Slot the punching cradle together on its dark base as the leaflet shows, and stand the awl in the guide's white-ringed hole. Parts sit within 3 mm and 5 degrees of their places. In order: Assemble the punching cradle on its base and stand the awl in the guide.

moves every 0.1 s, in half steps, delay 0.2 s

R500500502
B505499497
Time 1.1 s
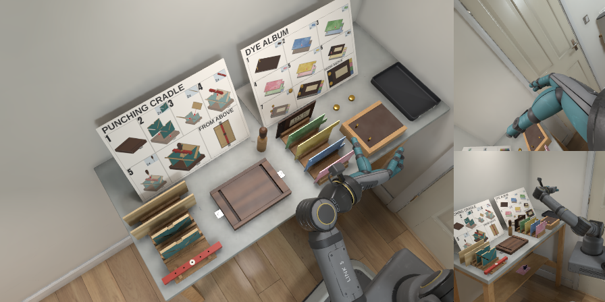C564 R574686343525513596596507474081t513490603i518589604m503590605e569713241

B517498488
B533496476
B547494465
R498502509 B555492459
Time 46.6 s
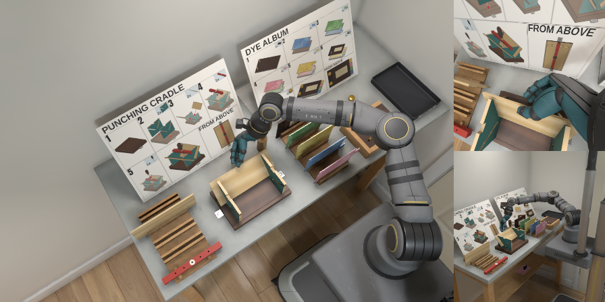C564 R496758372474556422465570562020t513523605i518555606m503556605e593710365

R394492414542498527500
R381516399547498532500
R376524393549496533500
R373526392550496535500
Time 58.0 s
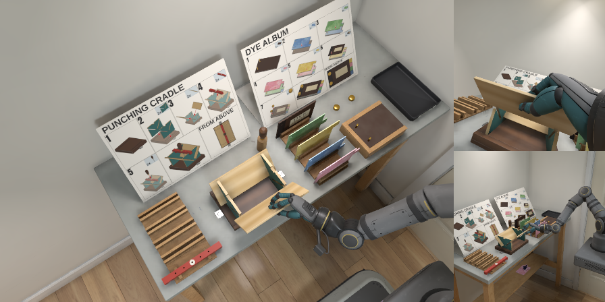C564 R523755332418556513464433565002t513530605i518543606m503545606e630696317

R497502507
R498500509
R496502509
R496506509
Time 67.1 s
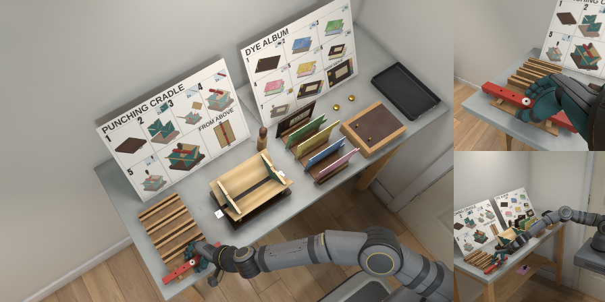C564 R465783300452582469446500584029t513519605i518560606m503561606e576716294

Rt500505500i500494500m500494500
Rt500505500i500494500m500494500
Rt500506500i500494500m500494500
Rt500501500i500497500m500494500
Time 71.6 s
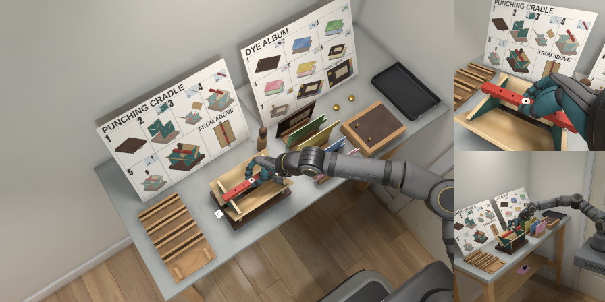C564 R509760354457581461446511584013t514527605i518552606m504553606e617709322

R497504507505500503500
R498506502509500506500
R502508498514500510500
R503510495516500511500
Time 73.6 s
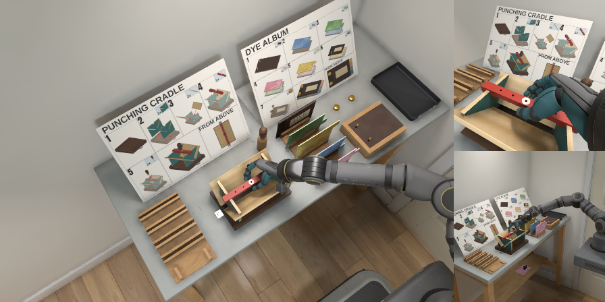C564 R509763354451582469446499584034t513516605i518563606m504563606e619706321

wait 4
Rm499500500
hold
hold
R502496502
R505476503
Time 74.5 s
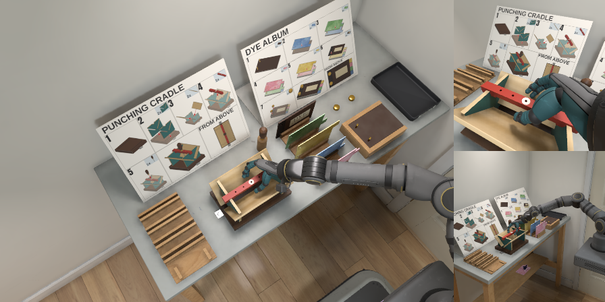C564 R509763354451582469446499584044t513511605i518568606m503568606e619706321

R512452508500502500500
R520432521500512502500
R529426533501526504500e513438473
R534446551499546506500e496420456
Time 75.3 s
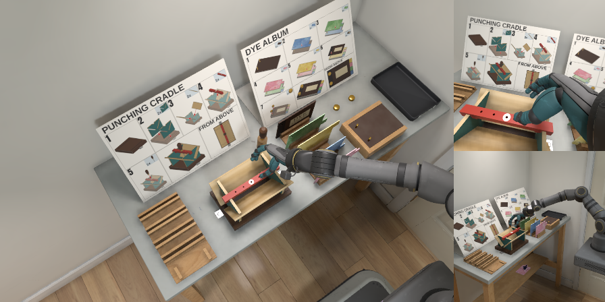C564 R515751365441579486474498597044t513511605i518568606m503568606e618691312

R540496580500580512500
R538496580501580514500
R535500579503580514500
R532500569502572512500
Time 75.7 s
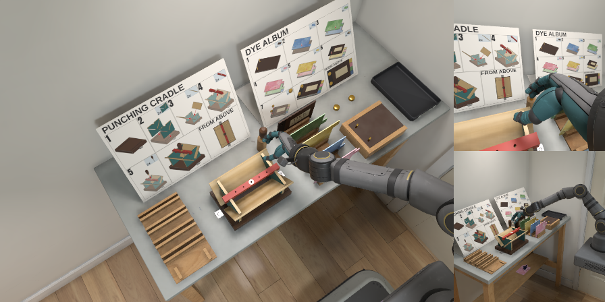C564 R522750378435575513517498598044t513511605i518568606m503568606e610687306

R527502556501560508500
R517502535501540504500
R510502519500520502500
hold
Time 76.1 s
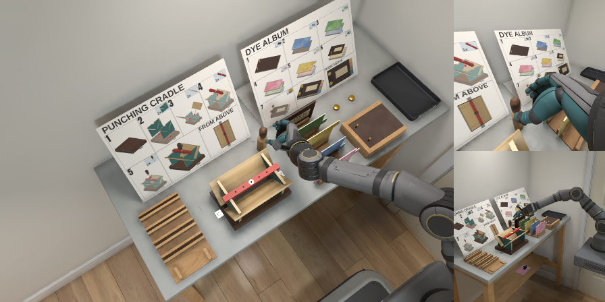C564 R526750389439571536551500586044t513511605i518568606m503568606e604692307

hold
hold
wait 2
R491512508
R482524514
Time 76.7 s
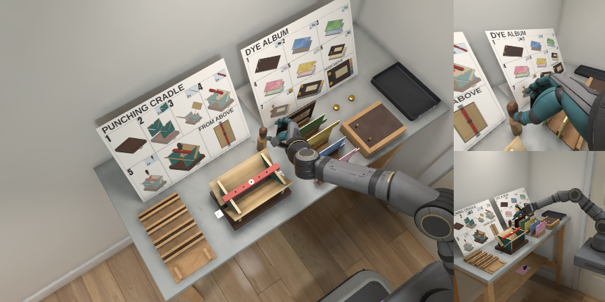C564 R526750390440571538553500585044t513511605i518568606m503568606e604693307

R473536519
R470540522
R471538520
R475534519
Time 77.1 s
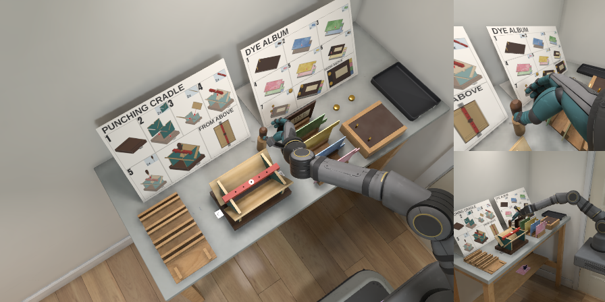C564 R523755392440571538553500585044t513511605i518568606m503568606e600699309

R484522511
hold
R498504502
R500500500
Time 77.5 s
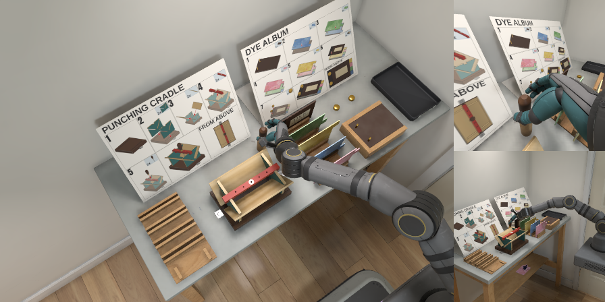C564 R519760395440571538553500585044t513511605i518568606m503568606e597705311

hold
hold
Rt500505500i499494500m500494500
hold
Rt500505500
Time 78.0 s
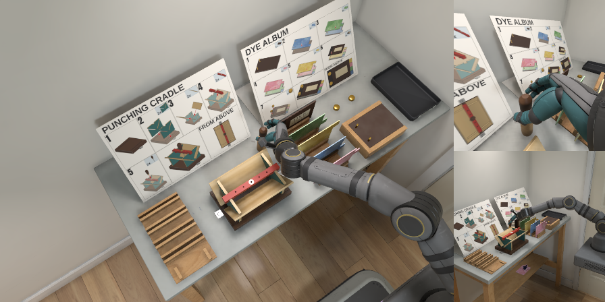C564 R519760395440571538553500585043t513511605i518567606m503567606e596705311

Rt500505500i500493500m500494500
Rt499505500i500493500m500494500
Rt499505500i500493500m500494500
Rt500505499i500492499m500494499
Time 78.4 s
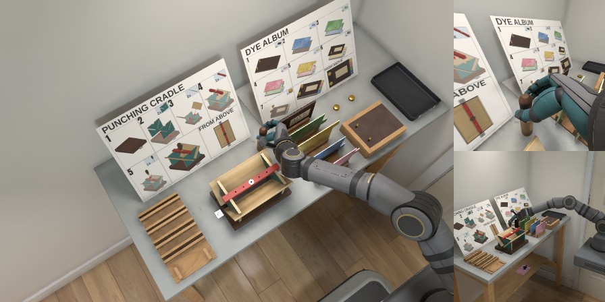C564 R519760395440571538553500585029t513517605i518558606m503559606e596705311

Rt500506499i500493499m500494499
Rt500503500m500494500
Rt500501500i500498500m501500500
Rt501507498i500496498m501499499
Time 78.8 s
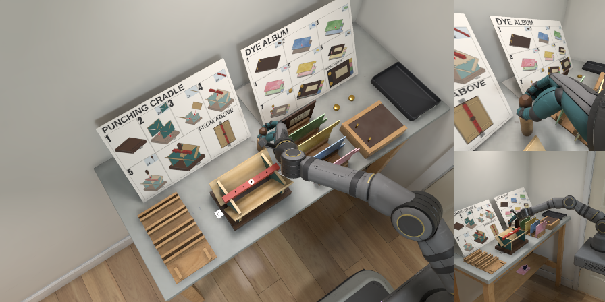C564 R519760395440571538553500585020t513520605i518553606m503554605e596705311

Rt501514496i500493497m500498498
Rt502516496i500491497m500496498
Rt501514496
hold
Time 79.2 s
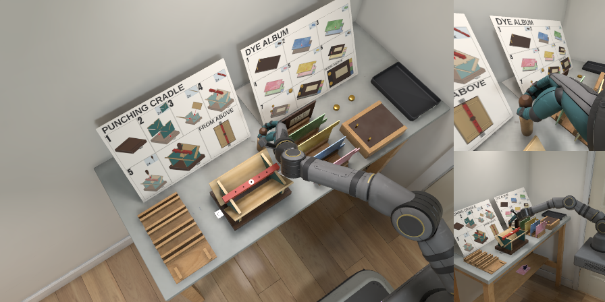C564 R519760395440571538553500585019t513522604i518552605m503554605e596705311

Ri499490497
Rm500495499
hold
hold
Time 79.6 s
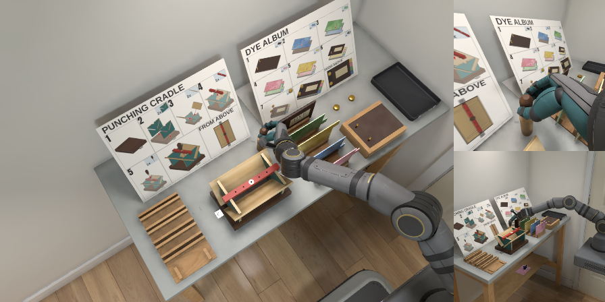C564 R519760395440571538553500585018t513522604i518552605m503554605e596705311

R500474500
R500450500
R500424502
R502414502
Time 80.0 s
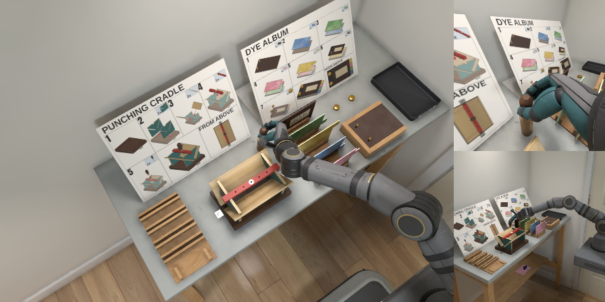C564 R519757395440571538553500585018t512522604i518551605m503554605e597704310

R504404497
R507398493
R506390480
R505388464
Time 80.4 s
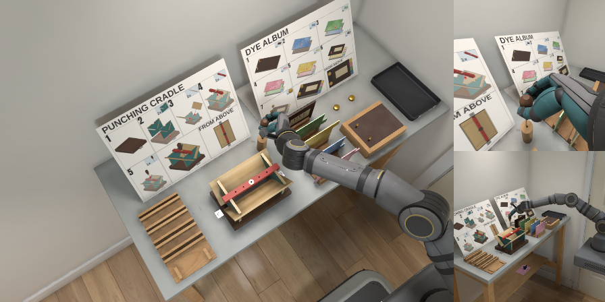C564 R519742394440571538553500585017t513523604i518550605m503554605e599699309

R494410434t500506499
R480442404t500503500i500498500m500498499
R468476386t499492503i500505502m500500501
R475492411t499497503i500502502m500498501
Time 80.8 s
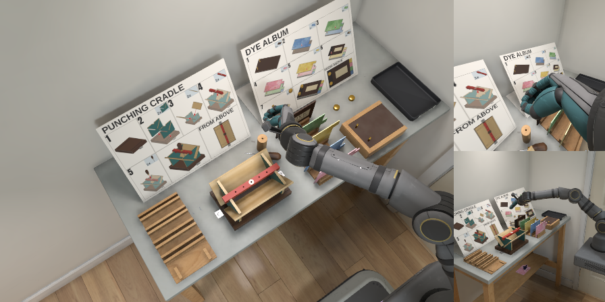C564 R519727385440571538553500585000t513533602i517543603m503549604e602690304

Ri500500502m500498501
Rt500502501m500496500
Rt500505500i500496500m500496500
R500500500t500505500m500496500
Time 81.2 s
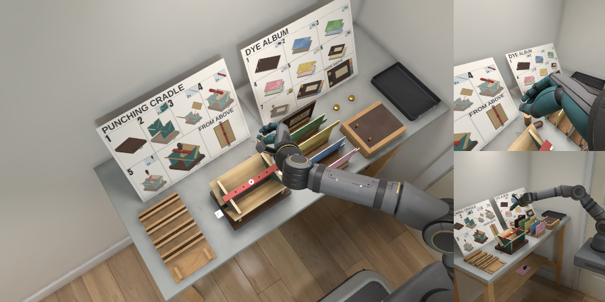C564 R516726374440571538553500585004t513530604i517545606m503547605e602686300

R502500502t500502500i500499500m500500501
R508508509498490490500t500493500i500513501m500509500
R516522521496478476500t500487500i500514501m500512500
R522538532491464461500t500485500i500517500m500515500
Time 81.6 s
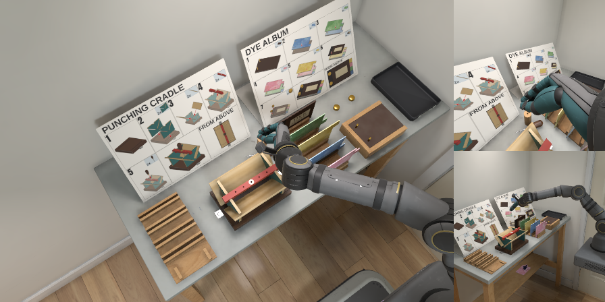C564 R516726374440571537552499585000t513532605i518545606m503546605e602686300

R528548541489456453500i500511499m500511500
R531552543488450447500
R531554545488448447500t500497500
R531556545488448445500
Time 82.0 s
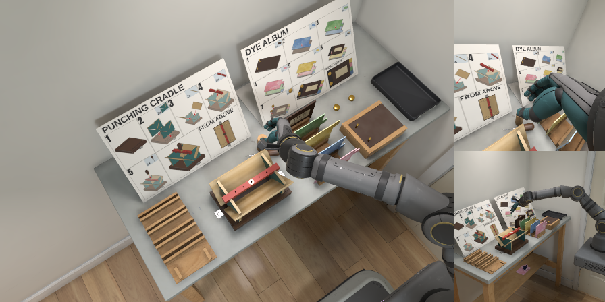C564 R520734379453586521532494595030t512518605i518561605m503561605e604690305

R529560543486448448500
R526572540489452451500
R523588534490458457500
R519602523494470469500
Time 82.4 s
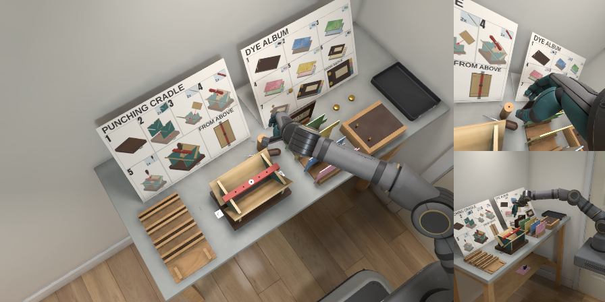C564 R525744386477597504502496600032t512517605i518562605m503562605e602700311

R511606514496482480500
R505600505
R502588502
R502562500
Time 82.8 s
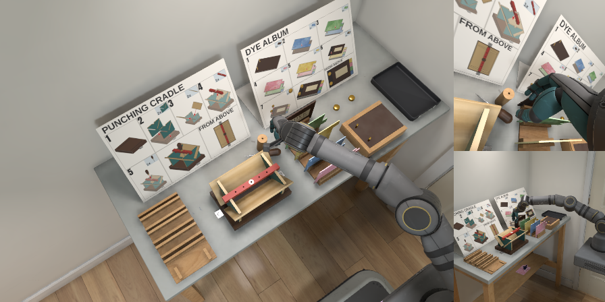C564 R528761389491600499488500599032t512517605i518562605m503562605e599710314

R502536500
hold
hold
hold
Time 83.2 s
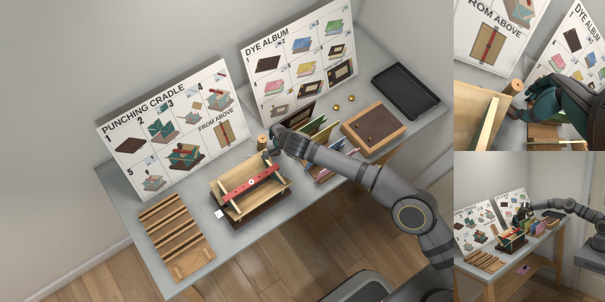C564 R528769389491600499488500599032t512517605i518562605m503562605e599712315

R500514500
R500530500500498500500
R500546502
R500550502
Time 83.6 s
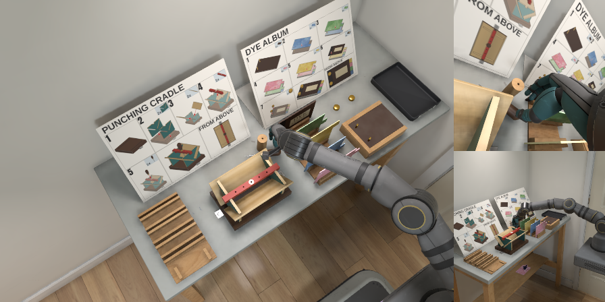C564 R528771389491600499488500599032t512517605i518562605m503562605e599713315

R500550502
R502546500
R502532500
hold
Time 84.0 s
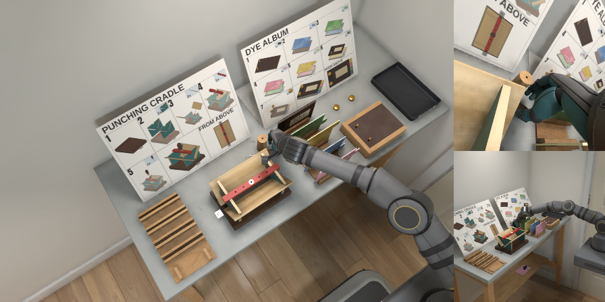C564 R528779389491600499487500599032t512517605i518562605m503562605e598717316

hold
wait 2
R500500500
R500506500
R500510500
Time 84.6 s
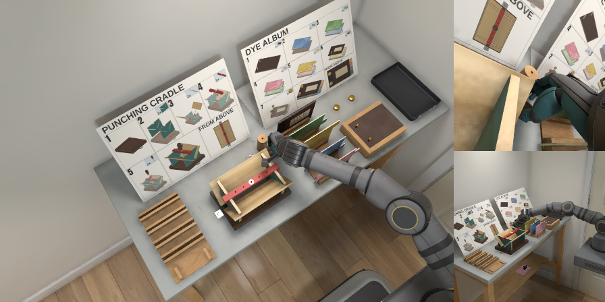C564 R528781389491600499487500599032t512517605i518562605m503562605e598717316

R502514502
R502512502
R502512502
R500510500
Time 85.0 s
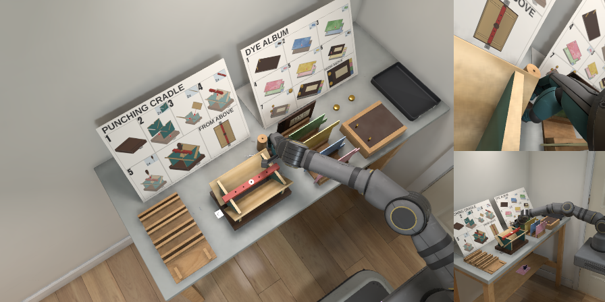C564 R528783389491600499487500599032t512517605i518562605m503562605e598719316

R500510500
hold
hold
hold
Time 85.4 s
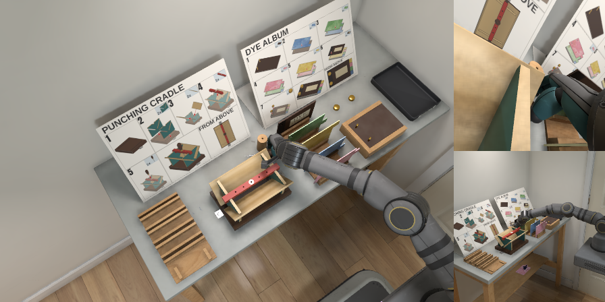C564 R528785389491600499487500599032t512517605i518562605m503562605e598720316

hold
Rt500506500i500495500m500495500
hold
Rt500506500m500495500
Rt500505500i500495500m500495500
Rt500505500i500495500m500495500
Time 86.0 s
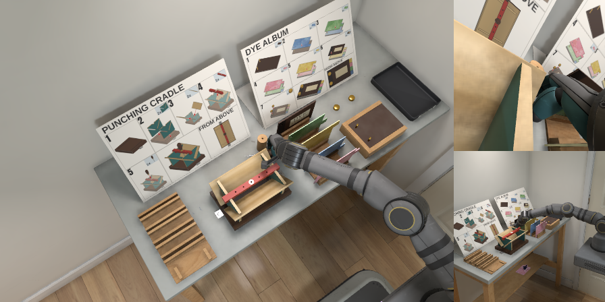C564 R528785389491600499487500599024t513521605i518558605m503558605e598720316

Rt500499500i500497500m501500500
Rt500506498i500498499m500499499
Rt501511496i500495498m500498498
Rt502516495i500493497m500496498
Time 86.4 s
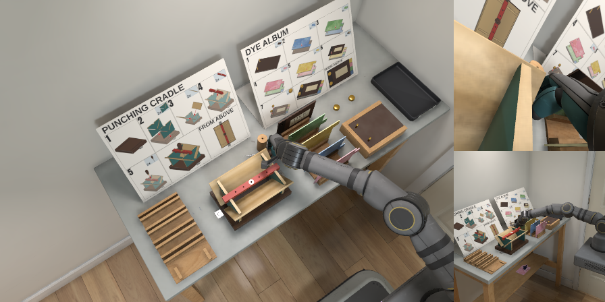C564 R528785389491600499487500599022t512521605i518555606m504556606e598720316

Rt501513496
Ri500492498m500495499
hold
hold
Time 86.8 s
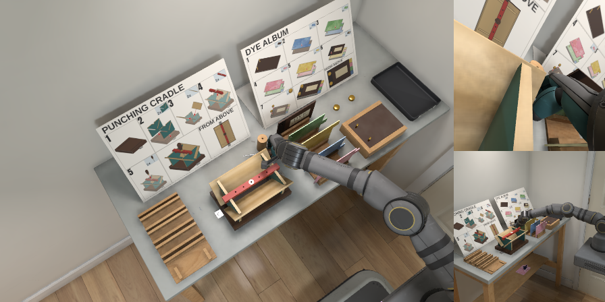C564 R528785389491600499487500599019t513524604i518556605m504556605e598720316

R502490500
R502480500
R502462500
R502450500
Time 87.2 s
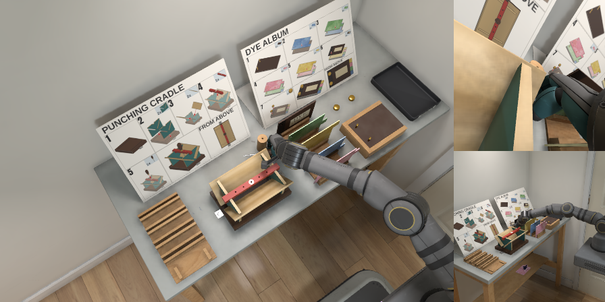C564 R528785389491600499487500599019t513524604i518556605m503556605e598719316

R500436500
R500428500
R500424500
R502422500
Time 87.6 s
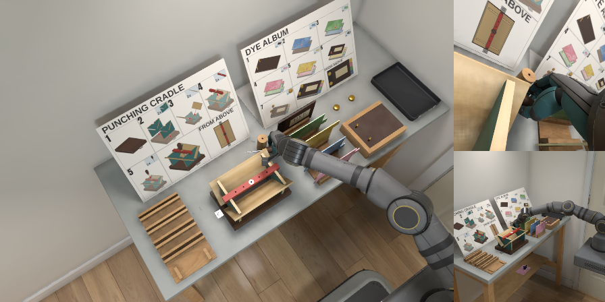C564 R528777389491600499487500599019t513524604i518556605m503556605e599715316

R502422502
R502422502
R502426502
R502434500
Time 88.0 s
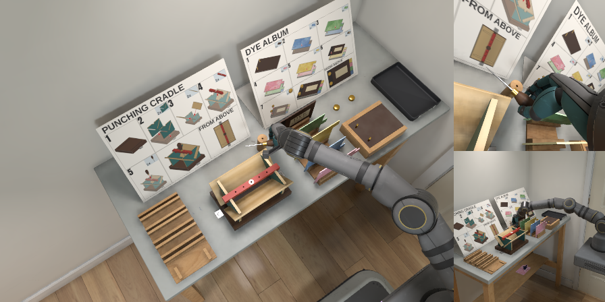C564 R528764389491600499487500599019t513524604i518556605m503556605e599710315

R500454500
hold
hold
R502498500
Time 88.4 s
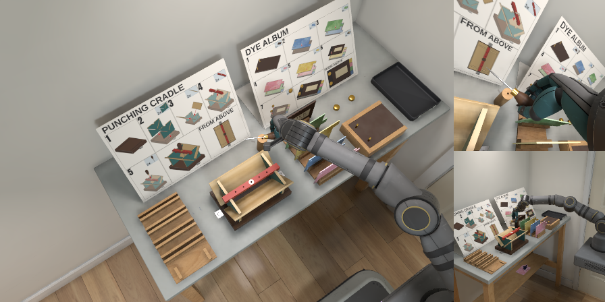C564 R528754389491600499487500599019t513524604i518556605m503556605e598709313

hold
hold
hold
R497474493509490494500
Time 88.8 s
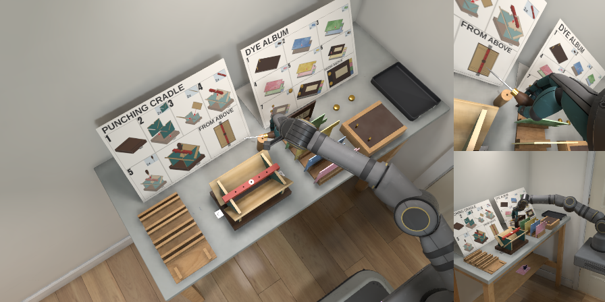C564 R528754389491600499487500599019t513524604i518556605m503556605e599708313

R490446481518482488500
R484420470531472480500
R481410463538466476500
R480420457543460471500
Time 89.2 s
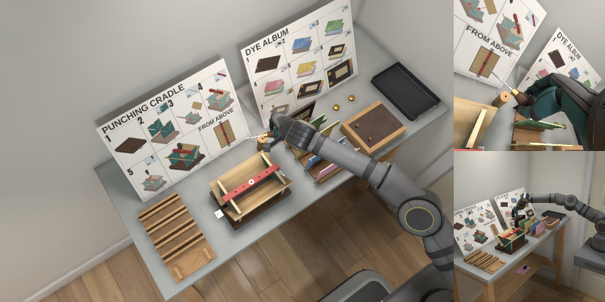C564 R527748387496600507479493598019t513524604i518556605m503556605e600704312

R479436455545456471500
R479460453547456469500
R477476454547456469500t502512497i499492498m501494498
R477488454547456469500
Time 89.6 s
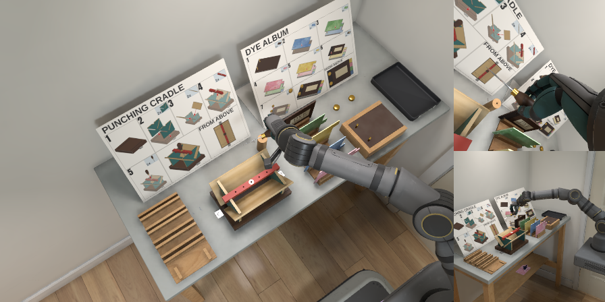C564 R523736381507594532455475585019t513524604i518556605m503556605e603692307

R477492454547454471500
R481494455547454471500
R481494455547456471500
R481494453547456469500
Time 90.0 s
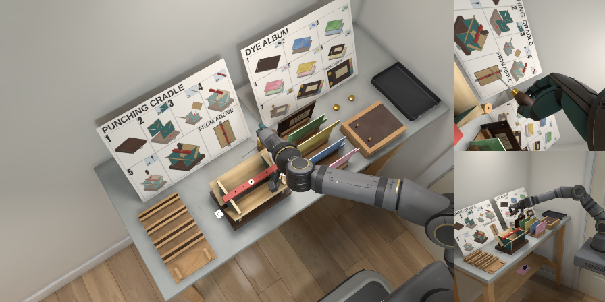C564 R520734374511580559430464562019t514524604i518555605m504555605e605685301

R479496455547456469500
R482496457547456469500
R482496457547456469500
R484496456547456469500
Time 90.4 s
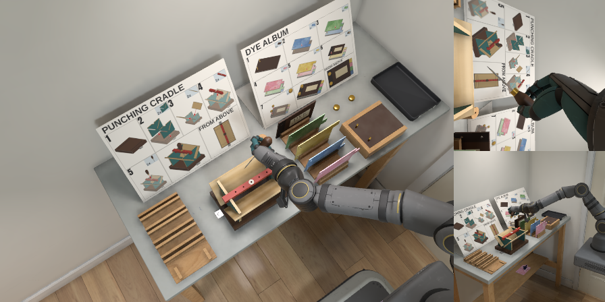C564 R516732367506559580412465532019t514524604i518555605m504555605e605681297

R484496456549454468500
R484496458549454470500t500512497m500496498
R484496460549454470500
R482498461547456471500
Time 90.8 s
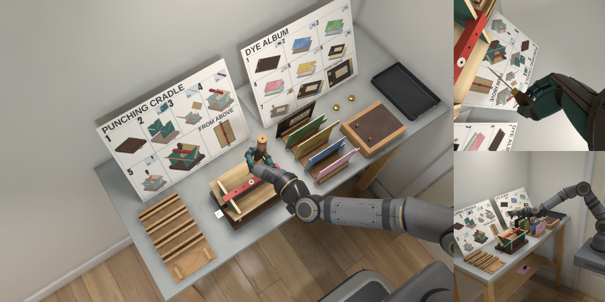C564 R513731360492535593403477500019t514524604i518555605m504555605e607679294

R485502462545458471500
R488518472536466477500
R493534483524478485500
R497534493511488492500
